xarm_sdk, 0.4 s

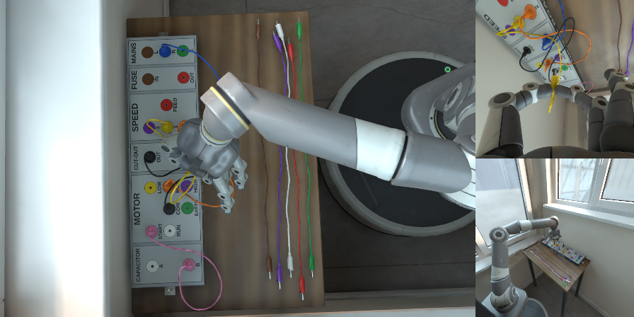R 659 -139 184, 40 12 -91, -54 83 -13, 4, tips 0 -16 159, 30 99 174, 0 11 160, -30 99 174. Base. Camera 614 12 1373, -4 -11 -99, -90 43 -1
arm.set_servo_cartesian([659.2, -138.7, 183.6, -171.7, 23.2, -143.4])
arm.set_gripper_position(20)
arm.move_thumb(0.0, -16.2, 159.3)
arm.move_index(30.3, 98.8, 174.0)
arm.move_middle(0.0, 10.7, 160.1)
arm.move_ring(-30.3, 98.7, 173.9)
base.move(0.0, 0.0, 0.0)

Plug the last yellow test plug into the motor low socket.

arm.set_servo_cartesian([748.4, -160.5, 173.2, -180.9, 47.1, -155.7])
arm.set_gripper_position(0)
arm.move_thumb(0.0, 2.8, 145.3)
arm.move_index(30.3, 95.8, 176.0)
arm.move_middle(0.0, -17.3, 140.0)
arm.move_ring(-30.3, 95.7, 175.9)
